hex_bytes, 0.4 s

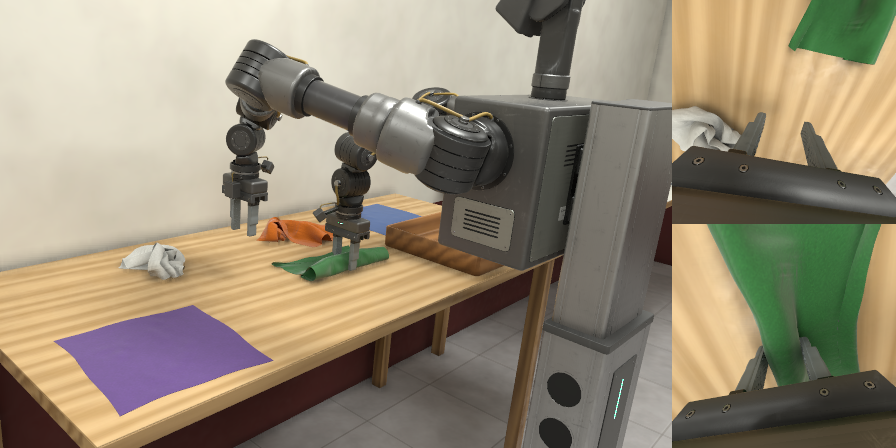R 58 529 1465, 0 100 0, -71 0 70, 43. L -186 425 1371, 0 100 1, 72 0 -70, 50. Base. Camera 1346, 2 28 96, 100 -7 0

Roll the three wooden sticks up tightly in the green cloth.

7CB73A693800800800A3F8008008008008008008BE800800800
